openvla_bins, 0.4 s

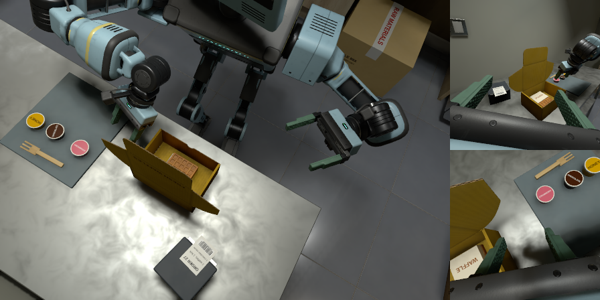R -275 -53 893, -50 59 63, -64 -74 19, 68. L 181 -11 767, -94 29 -18, -34 -78 52, 110. Base. Camera 1752, 13 -39 -91

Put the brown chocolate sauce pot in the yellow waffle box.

58 104 141 112 130 166 158 128 128 128 128 128 128 255 128 128 128
